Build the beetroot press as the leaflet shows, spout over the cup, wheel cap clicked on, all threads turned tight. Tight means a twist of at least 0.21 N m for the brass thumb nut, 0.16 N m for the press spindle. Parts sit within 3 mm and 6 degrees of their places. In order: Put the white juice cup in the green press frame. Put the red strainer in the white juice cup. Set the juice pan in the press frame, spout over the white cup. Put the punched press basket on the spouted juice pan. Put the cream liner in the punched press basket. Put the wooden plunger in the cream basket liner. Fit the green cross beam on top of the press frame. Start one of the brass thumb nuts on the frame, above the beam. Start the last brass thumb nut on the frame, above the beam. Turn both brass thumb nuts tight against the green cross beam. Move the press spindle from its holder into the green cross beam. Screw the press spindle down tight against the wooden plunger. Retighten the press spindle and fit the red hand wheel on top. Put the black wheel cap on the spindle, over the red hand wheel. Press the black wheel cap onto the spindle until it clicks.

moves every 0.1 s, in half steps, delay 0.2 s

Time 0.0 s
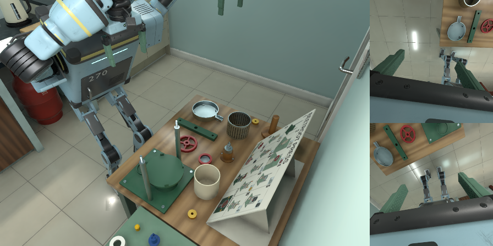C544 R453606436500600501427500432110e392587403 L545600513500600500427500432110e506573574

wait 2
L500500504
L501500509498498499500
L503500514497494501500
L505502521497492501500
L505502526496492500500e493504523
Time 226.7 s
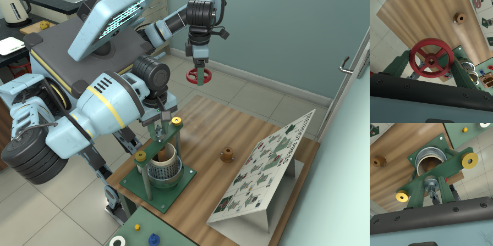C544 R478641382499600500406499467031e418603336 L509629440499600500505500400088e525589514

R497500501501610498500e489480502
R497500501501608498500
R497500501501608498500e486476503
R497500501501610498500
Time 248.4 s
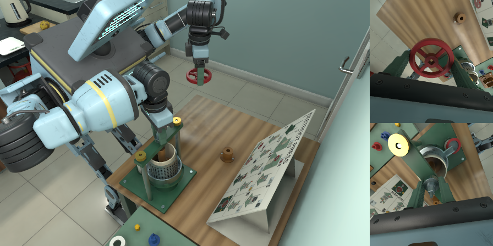C544 R478645382500600501476499597031e413594338 L509629440499600500505500400088e525589514

R499502502500612500500e492470514
R499502502500614500500
R499502502500614500500
R499502502500614500500e492470516
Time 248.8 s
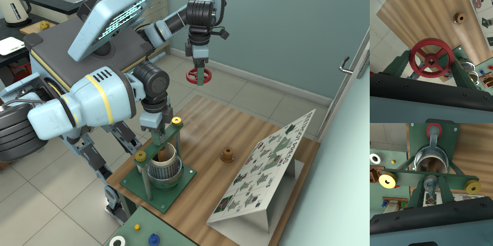C544 R478645382500600500558500582031e412588341 L509629440499600500505500400088e525589514

R499500502500614500500
R500500500500614500500
R500500500500616500500e493466523
R501500498500616500500
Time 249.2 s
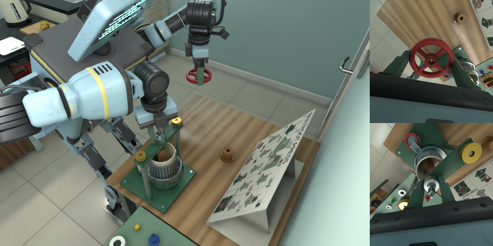C544 R478645382500600500599500511032e410582344 L509629440499600500505500400088e525589514

R500500500500604500500
R500500500500564500500
hold
hold
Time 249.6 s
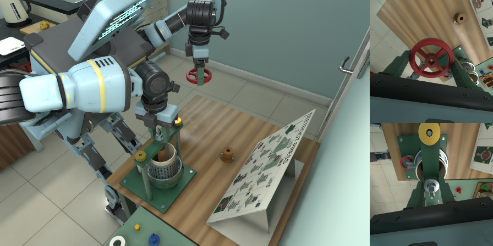C544 R478645382500600500584500445031e409576348 L509629440499600500505500400088e525589514

R499500497500502500512
hold
hold
hold
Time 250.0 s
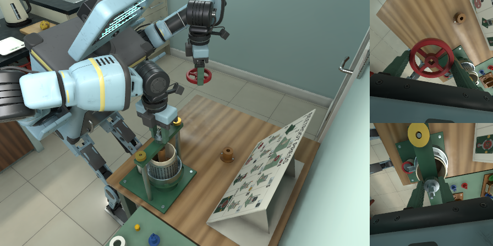C544 R478645382500600500583500444043e409576348 L509629440499600500505500400088e525589514

hold
R499484502 L499494487
R499458502e497508490 L496484466500502500500
R499440497e498518482 L490478438500504500500
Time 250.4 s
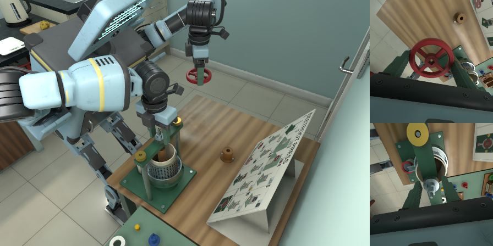C544 R478643382500600500582500443043e409575349 L509628438499600500505500400088e525588513

R496432494e500518483 L483480410500506500500
R479438481e485526471 L478484395500508500500
R457452460503502499500e457528460 L473486391498510499500
R438468438505504498500e428526453 L468488389498510499500
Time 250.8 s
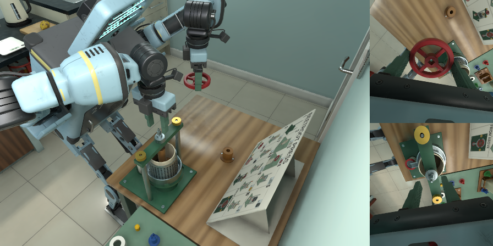C544 R475629379500600500582500443043e407580344 L506624418498600500500500400088e521584495

R428474421507506494500e414542445 L461492391498510499500
R431484407509508493500e409554446 L452500396498508499500
R436498398509510493500e410554457 L444508401500506500500
R445508397508508495500e415546470 L432514416500504500500
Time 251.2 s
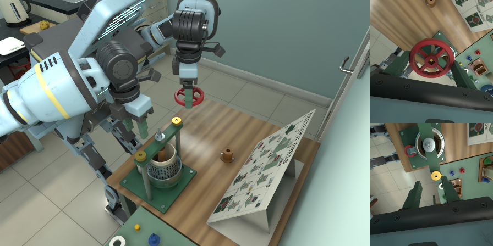C544 R462624364505600505580500440043e389589333 L498623398499600500494500400088e512583472

R453518394508508495500 L420524435
R459524394506506496500 L427526457
R460528392 L445522477
R466522410 L467514492
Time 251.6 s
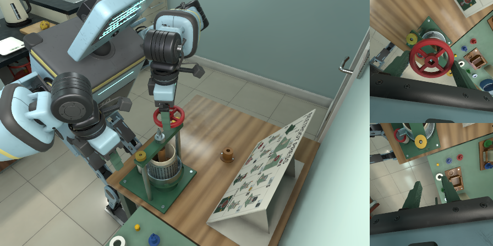C544 R450627340510599511576500435043e373600327 L482627383499600500492500400088e501585456

R471512437
R481504465
R492500486
hold
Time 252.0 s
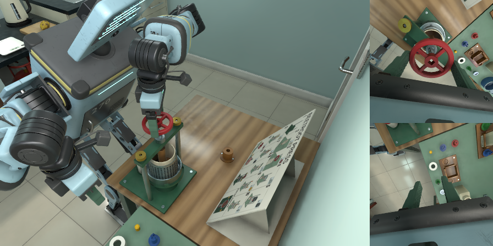C544 R444631325510599511576500435043e367605326 L477629381499600500492500400088e500586455

hold
hold
L500502500
L498512499
L498522499
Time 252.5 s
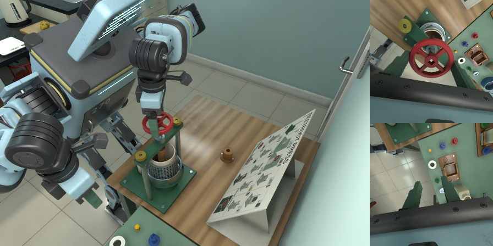C544 R444631325509599511576500435043e367605326 L477629382498600500492500400088e500586455

L500526500
L500524500e506504502
L500522500e504502501
L500520500
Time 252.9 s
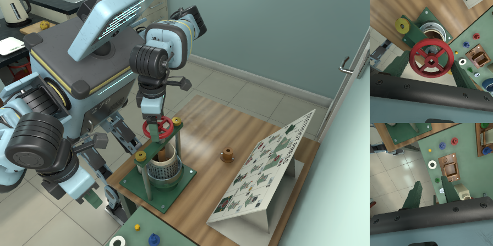C544 R444631325509599511576500435043e367605326 L477635381498600500492500400088e501587454

hold
hold
hold
L500508500
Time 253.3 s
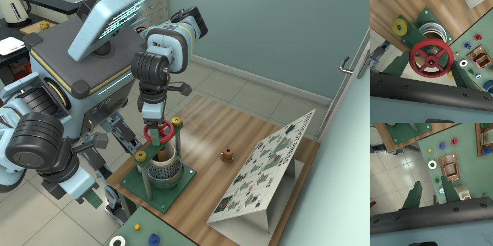C544 R444631325509599511576500435043e367605326 L477637381499600500492500400088e502588454

L500514500
L500510500
hold
hold
L500502500500500500514
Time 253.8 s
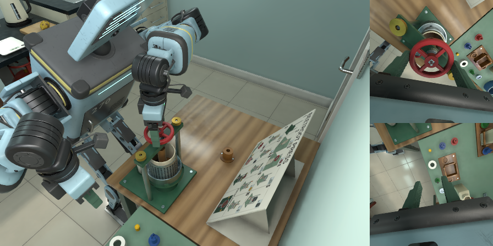C544 R444631325509599511576500435043e367605326 L477639381499600500492500400088e503589454

hold
hold
hold
L500486500
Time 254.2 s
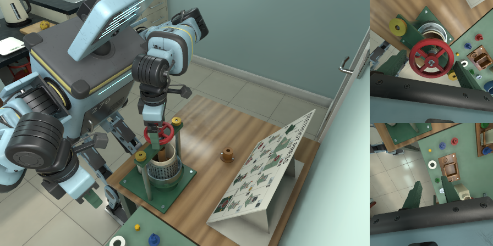C544 R444631325509599511576500435043e367605326 L477639381498600500492500400102e503589454

L500462500
L500446500
L499444502
L500458500
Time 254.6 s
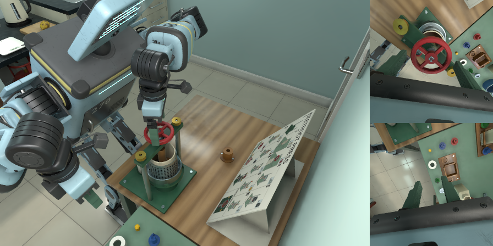C544 R444631325509599511576500435043e367605326 L477632381498600500492500400102e501587454

L500482500
R500500500
hold
hold
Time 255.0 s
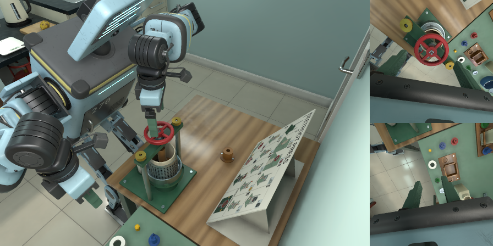C544 R444631325509599511576500435043e367605326 L477627382499600500492500400102e499585454

B502503505
B508509518
B516518535
R510500502500500500500 B522524547
B523525549
